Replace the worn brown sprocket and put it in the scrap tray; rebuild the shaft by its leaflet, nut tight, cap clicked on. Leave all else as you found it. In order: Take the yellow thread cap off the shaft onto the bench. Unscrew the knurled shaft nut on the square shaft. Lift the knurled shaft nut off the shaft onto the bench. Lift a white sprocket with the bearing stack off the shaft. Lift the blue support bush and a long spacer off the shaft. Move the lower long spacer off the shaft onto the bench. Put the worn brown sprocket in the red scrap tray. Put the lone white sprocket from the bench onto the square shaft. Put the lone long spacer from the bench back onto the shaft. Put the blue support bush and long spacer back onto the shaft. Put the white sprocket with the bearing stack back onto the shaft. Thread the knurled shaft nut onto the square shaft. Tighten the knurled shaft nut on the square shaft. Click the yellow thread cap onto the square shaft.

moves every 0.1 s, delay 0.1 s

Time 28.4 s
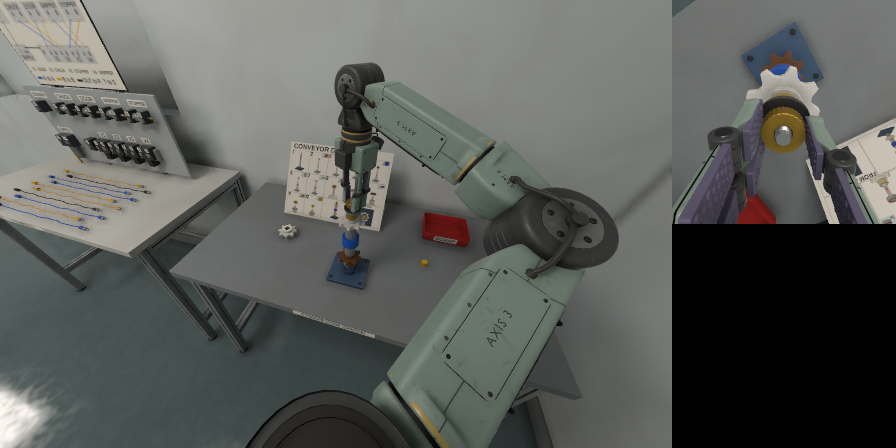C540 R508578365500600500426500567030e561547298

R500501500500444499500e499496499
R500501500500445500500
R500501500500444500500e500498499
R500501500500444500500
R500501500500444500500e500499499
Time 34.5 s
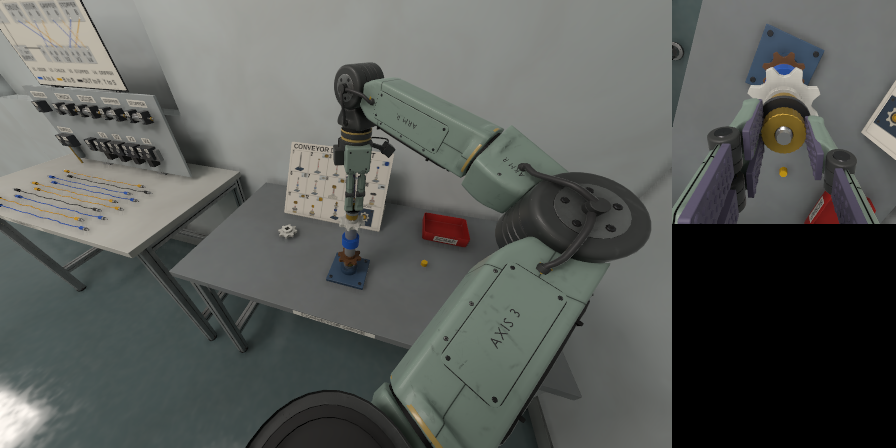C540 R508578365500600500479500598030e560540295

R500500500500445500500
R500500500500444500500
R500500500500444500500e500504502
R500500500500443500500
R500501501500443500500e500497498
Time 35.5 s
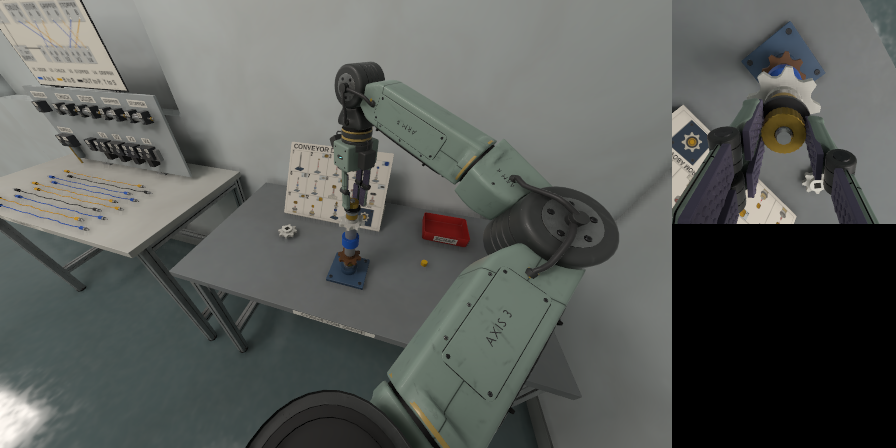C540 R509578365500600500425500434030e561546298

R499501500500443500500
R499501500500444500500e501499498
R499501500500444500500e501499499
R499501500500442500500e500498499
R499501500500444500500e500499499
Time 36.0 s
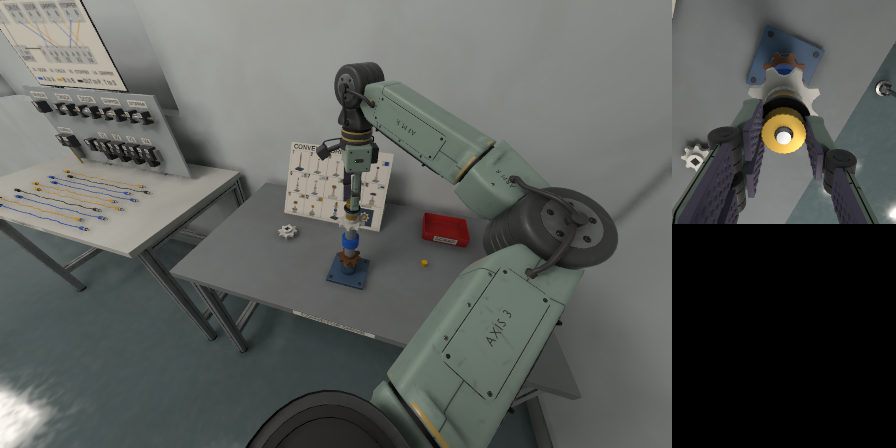C540 R509578366500600500520500402030e561547298

R499501500500444500500e501503500
R499501499500444500500e501500499
R499501499500444500500
R499501499500443500500e500499499
R499501499499443500500e500499499
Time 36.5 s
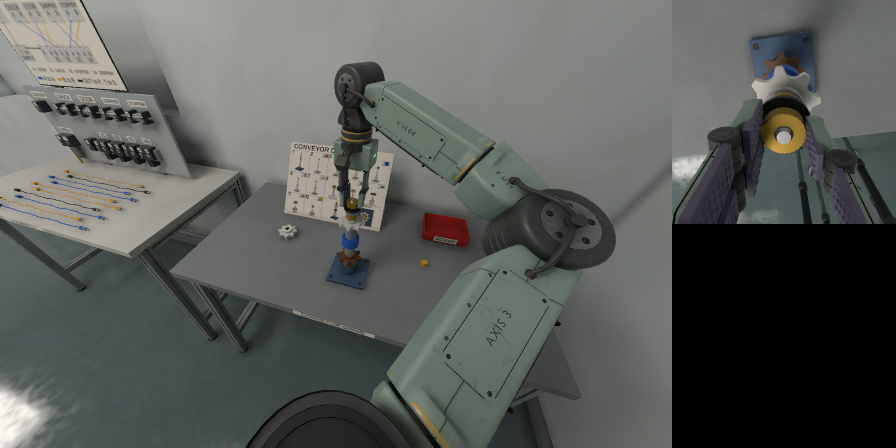C540 R509578366500600501595500468030e561547299

R499501499499444500500
R499502499499447500500
R500502499500466500500
hold
R500502499
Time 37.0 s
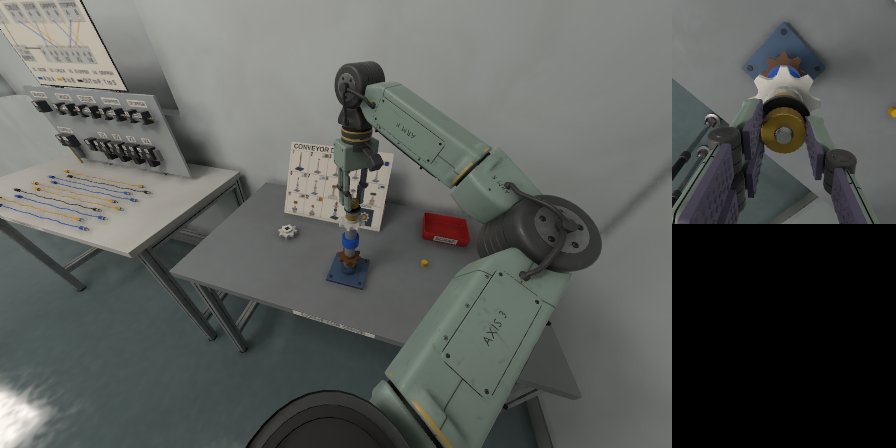C540 R508577366500600501589500546030e561550300

R500502499499500500500
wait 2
R500501499499508500510
R500500499499518500500
R500500499500533500500
R500499499500546500500
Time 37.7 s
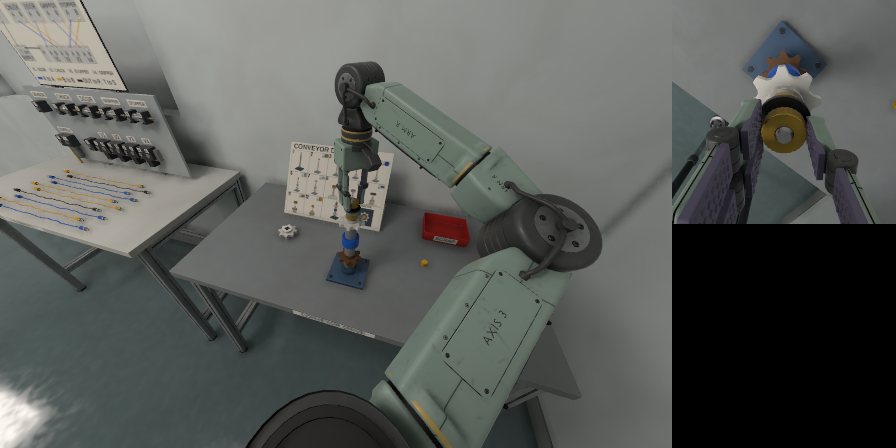C540 R508578366500600500593500537034e561550300

R500500500500552500500
R500500500500553500500e498482491
R500500500500553500500
R500499500500553500500
R500500500500552501500
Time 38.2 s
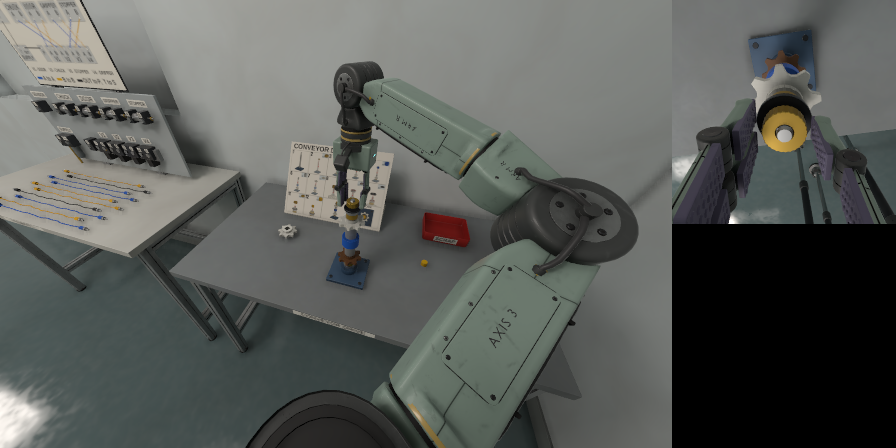C540 R508578365500600500585500448040e560541296

R500500500500553501500e499494496
R500500500500553500500
R500500500500553500500e500499500
R500500500500552500500e501501500
R500500500500552500500e501503501
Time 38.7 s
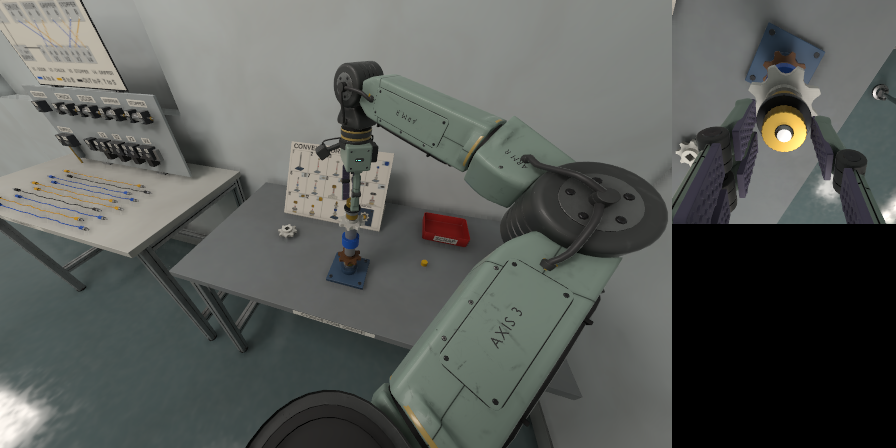C540 R508577365500600500505500400040e559537294

R500500500500554500500e500500500
R500500500500553500500e501502501
R500500500500553500500e500500500
R500500500500554500500e499497498
R500500500500553500500e500499499
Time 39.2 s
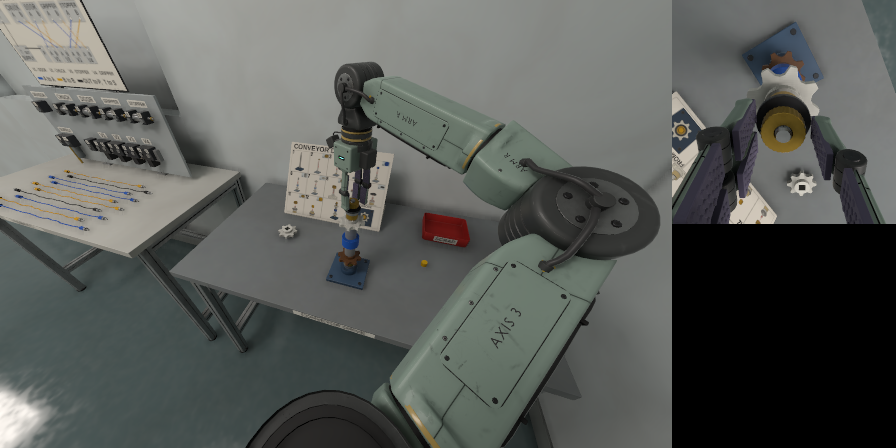C540 R508578365500600500420500440040e559538294

R500500500500552500500e500500500
R500500500500552500500e501502501
R500500500500554500500e500500500
R500500500500552500500e501502501
R500500500500551500480
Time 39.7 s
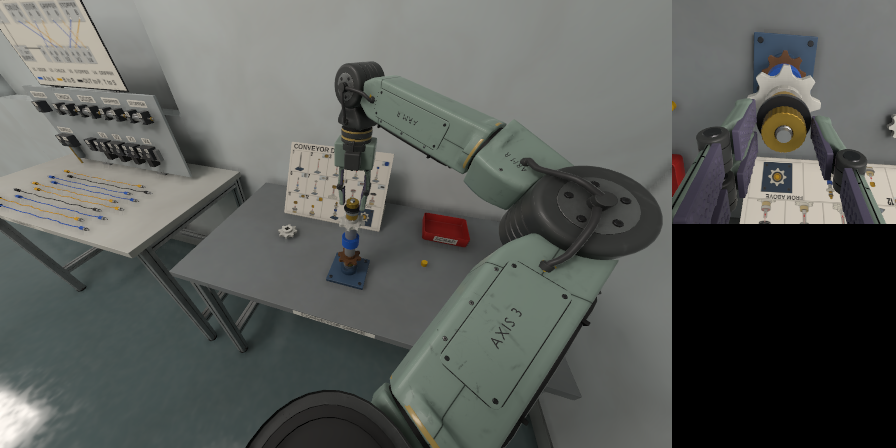C540 R508578365500600500405500532040e559538294

R500500500500538500500e500500500
R500500500500522500500e502508504
R500500500500497500500
R500500500500473500500
R500500500500456500500
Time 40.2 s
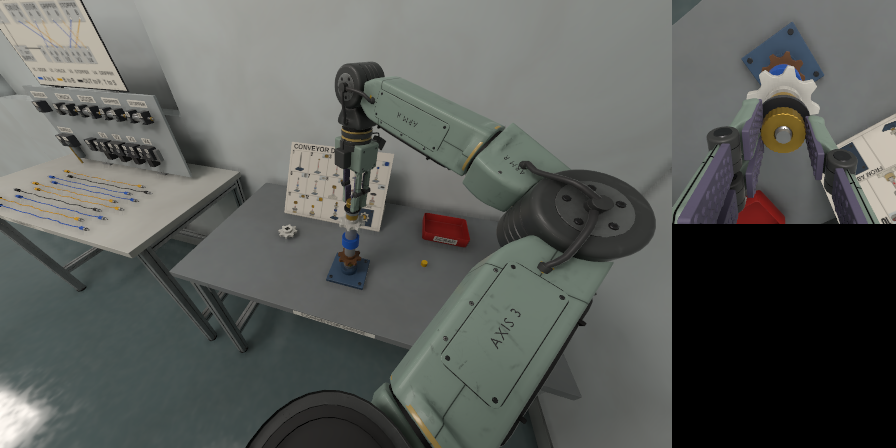C540 R508578365500600500434500575030e560540295

R500500500500448500500e502511505
R500500500500444500500
R500501500500444500500
R500501501500444500500e501511505
R500501501500443500500e500500500
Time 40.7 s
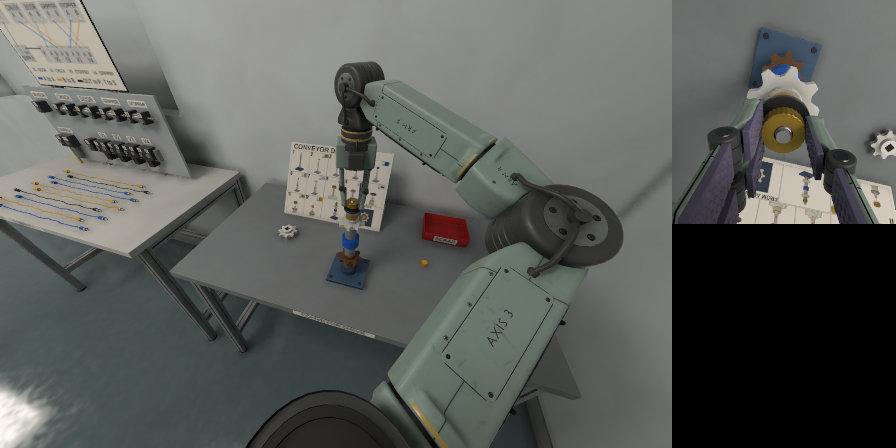C540 R508577365500600500400500493030e561546298

R500501501501444500500e500497498
R500501501501443500500e500501500
R499501501500444500500e500499499
R499501501500443500500
R499501501500443500500e500498499
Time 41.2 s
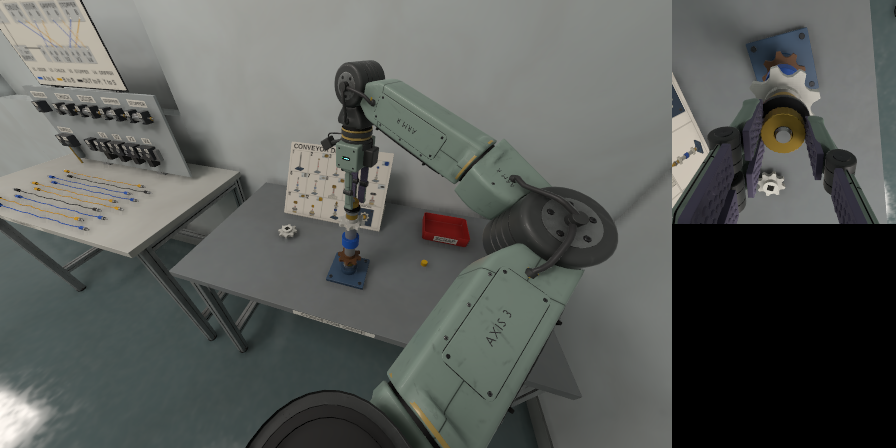C540 R509577365500600500456500410030e561546298

R499501500500444500500
R499501500500443500500e500499499
R499501500500443500500e500499499
R499501500500445501500e501501500
R499501500500444500500e500499500
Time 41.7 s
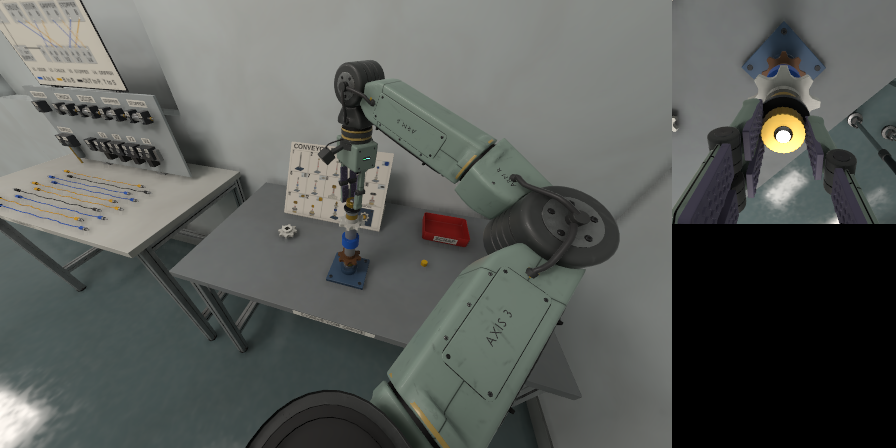C540 R509577366501600500556500417030e561546298

R499501499500444500500
R499501499500443500500e500499499
R499501499499443500500e500500500
R499501499499446500500
R499499499499459500500
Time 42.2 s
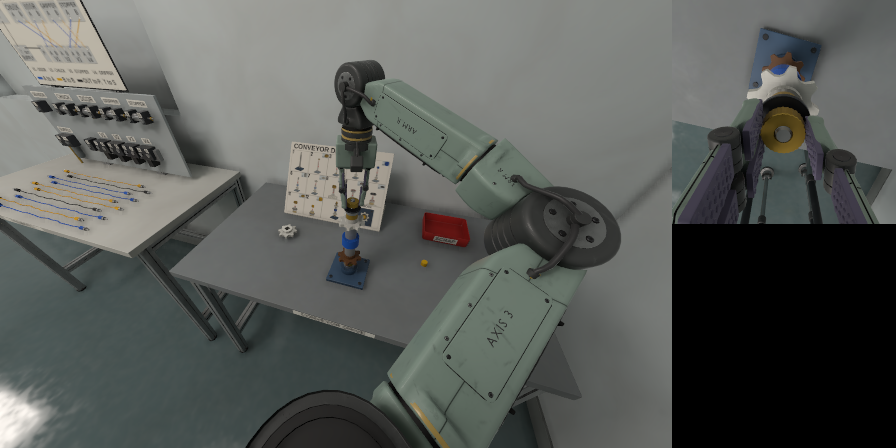C540 R509577366500600501600500505030e561547298

R499498499499475500500
R500497499500487500500
hold
hold
hold
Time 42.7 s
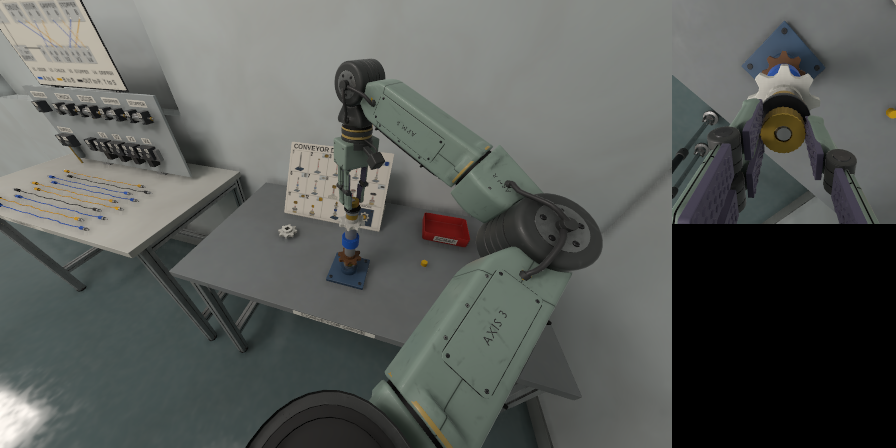C540 R508577366500600501588500548030e561550300

R500496499
R500492499
R499486499
R501482498
R508484494
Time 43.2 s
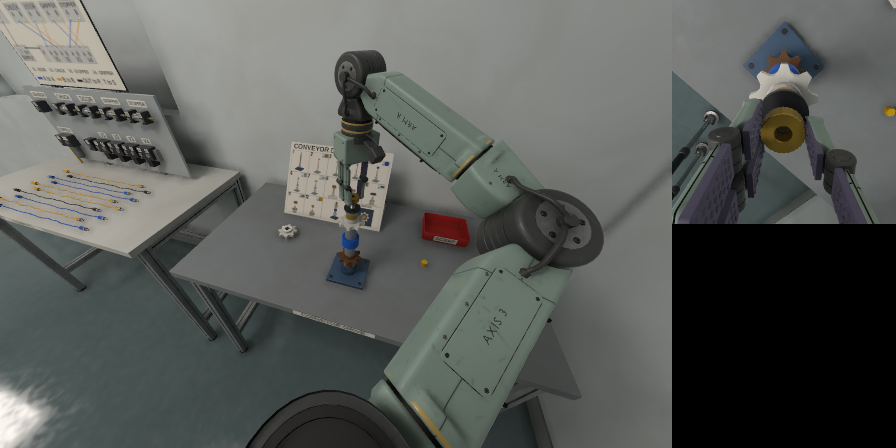C540 R508573365500600500588500548030e560548300

R517491489
R528503482500501500500e520503477
R536514476499502500500e527507467
R538525475499505500500e528504458
R536534476499508500500e527508458
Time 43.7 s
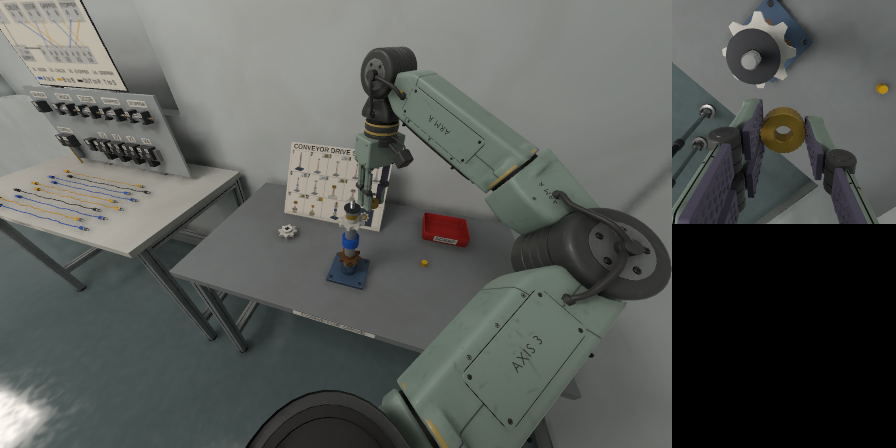C540 R521573357500600501589500546030e567548291

R533540478500511500500e525518463
R530544480500512500500e522523467
R527547482499513500500e518524470
R524547484499513500500e515524473
R523549485500511500500e513526474
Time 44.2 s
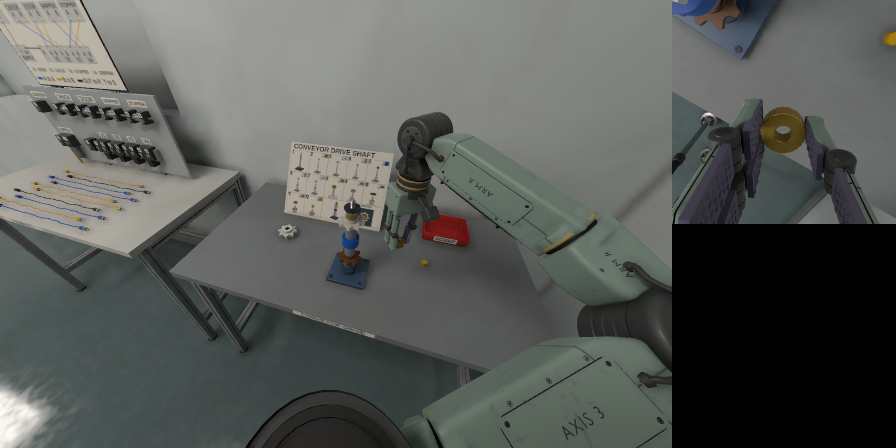C540 R538596346500600500597500526030e580557271

R521550487500509500500
R518551488500507500500
R515551490500504500500
R513550491500502500500
R510546493
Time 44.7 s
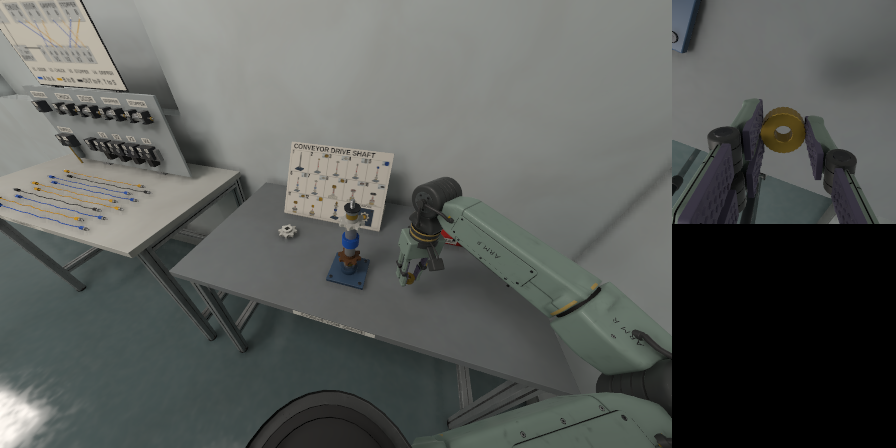C540 R548624339500600500599500513030e585571259

R506538496
R503530498
R501521499
R501516499
R500512499
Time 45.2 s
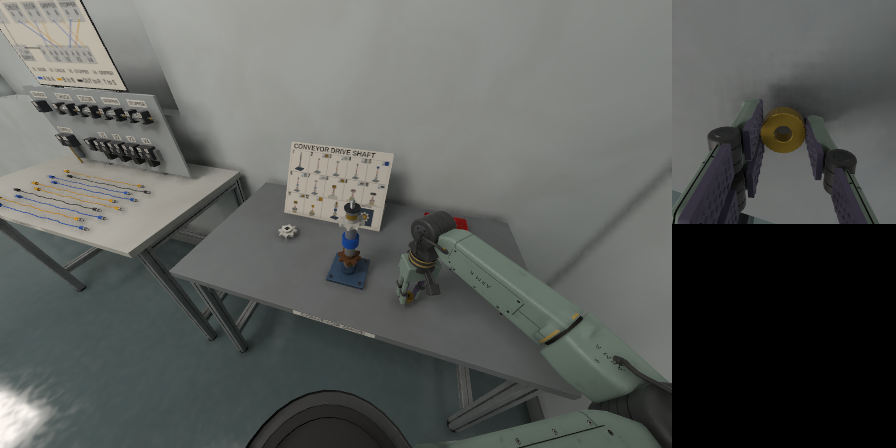C540 R550641338500600500599500513030e586581255

R500508500
R500505500
R500503500500500500522
hold
hold
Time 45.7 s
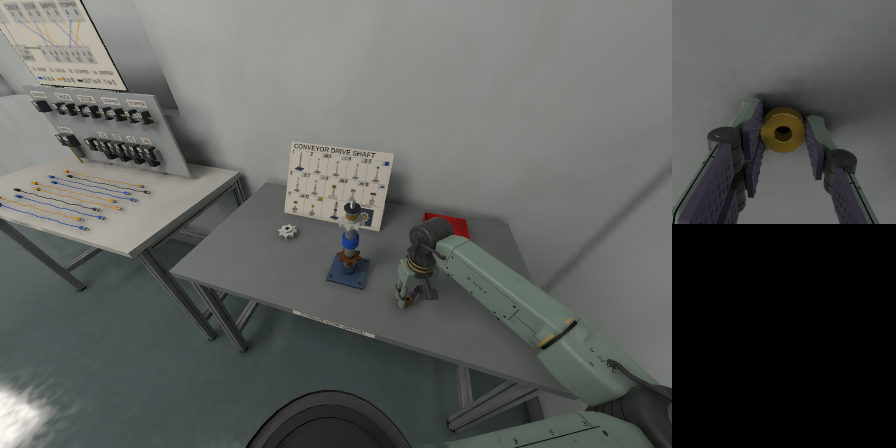C540 R550645338500600500599500513032e586583255

hold
hold
hold
hold
hold
R500494500
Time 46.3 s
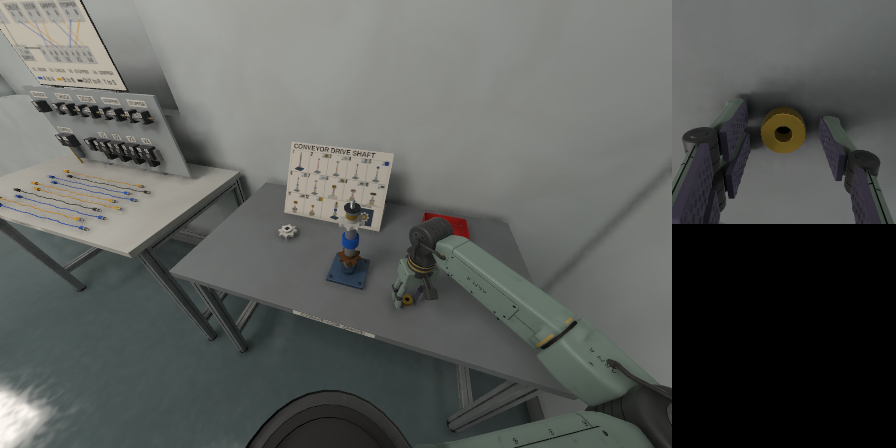C540 R550645338500600500599500513052e586583255

R500487500
R497478499
R493470497
R486461495
R479457494500501500500
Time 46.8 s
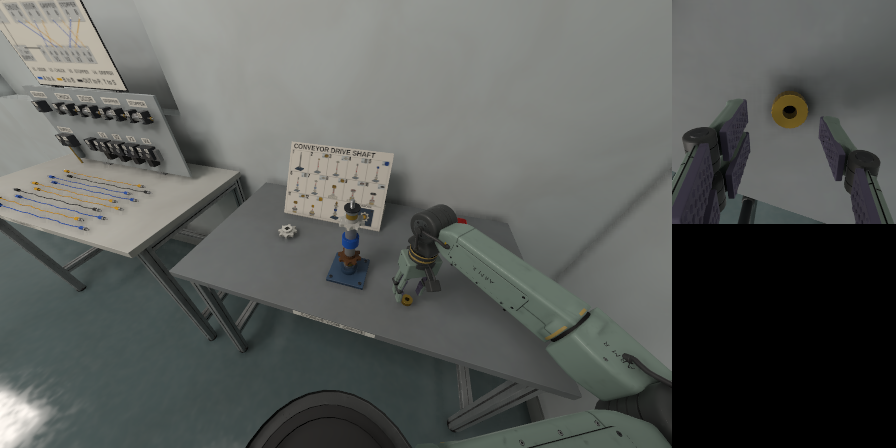C540 R548633337500600500599500513052e586578255

R474454496
R472454499500501500537
R471456502
R471456506
R471457511
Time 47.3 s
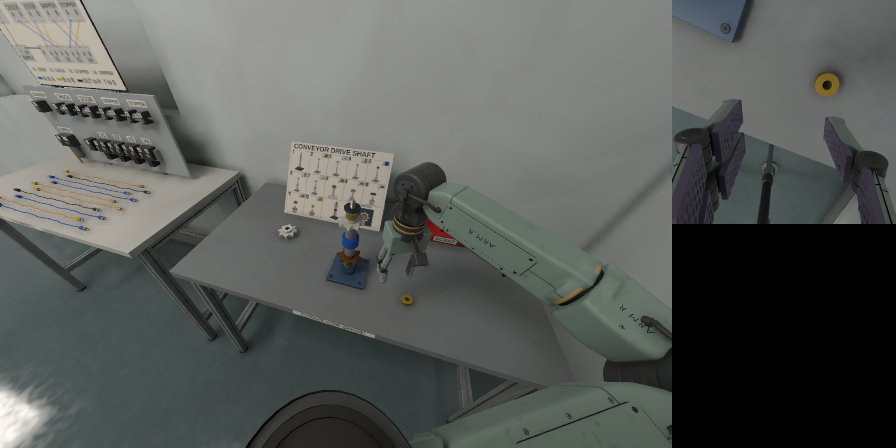C540 R534609336500600501599499511063e584565261

R471458514499501501500
R472460519
R473462524500501500500
R473465529
R474468534500501500500
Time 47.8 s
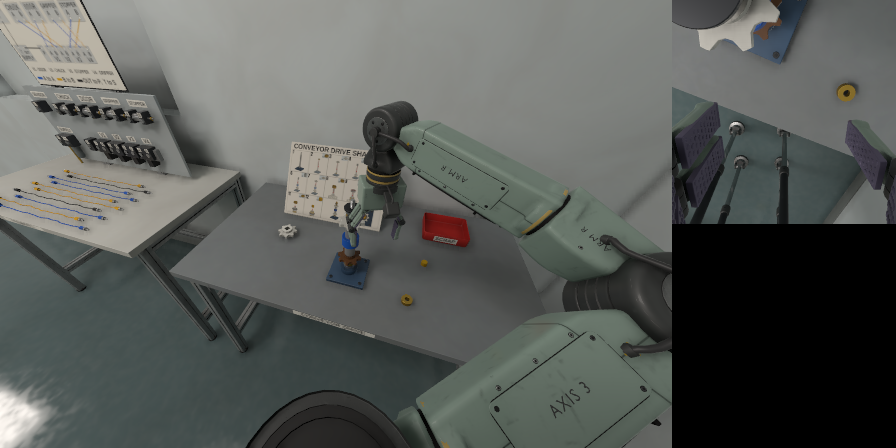C540 R520589344500600500599500510089e576551277

R477477538
R481488538
R487503531
R492516522
R497524511
